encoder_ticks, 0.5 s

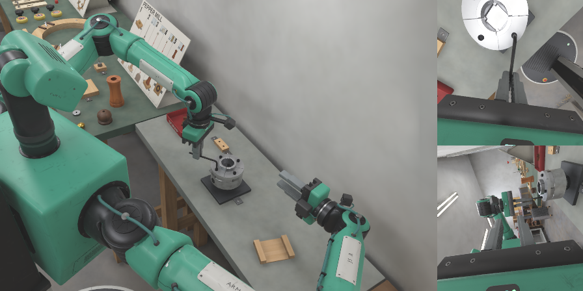R joints 104 92 -116 106 2 66 -13, 470 -376 1091, 18 98 1, 1 1 -100, 25. L joints 106 7 -99 101 -74 81 12, 463 -90 1015, -2 1 -100, -98 -19 2, 5. Torso joints 614. Base. Camera -237 -661 1855, 61 43 -66, 61 -79 5
3235,3096,723,3255,2068,2797,1899,25,3252,2124,922,3192,1202,2967,2187,5,614,0,0,2048

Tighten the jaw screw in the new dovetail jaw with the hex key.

3233,3092,721,3249,2071,2800,1896,25,3209,2104,943,3078,1164,3009,1584,5,614,0,0,2048
